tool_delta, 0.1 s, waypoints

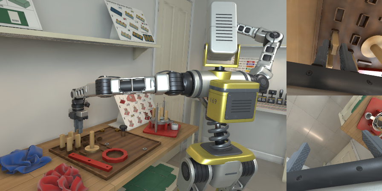R 502 4 1338, 0 100 0, -97 0 -26, 110. L -350 438 1105, 0 100 0, 83 0 -56, 24. Base. Camera 522, 1 20 98, 100 -4 0

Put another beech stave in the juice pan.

R500499500 L500500499500500501476 B500500500
